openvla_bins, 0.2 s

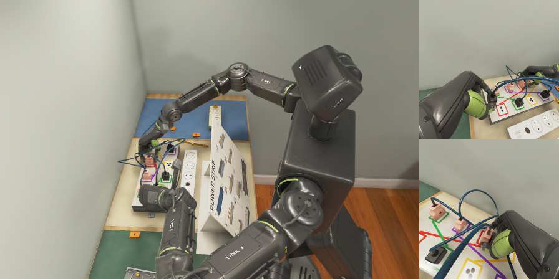R -243 81 1203, 3 91 42, -100 4 0, 14, tips 17 28 124, 15 70 125, 6 45 63, -10 43 56, -22 42 51. L -175 164 977, 2 7 100, 100 3 -2, 10, tips 14 -30 124, 15 -65 125, 7 -45 63, -10 -43 56, -22 -42 51. Base. Camera 1768, 1 -72 -70

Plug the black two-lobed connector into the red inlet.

128 128 127 127 128 129 0 128 128 128 128 128 128 128 128 128 128 128 128 128 128 128 128 128 128 128 128 128 0 128 128 128 128 128 128 128 128 128 128 128 128 128 128 128 128 128 128
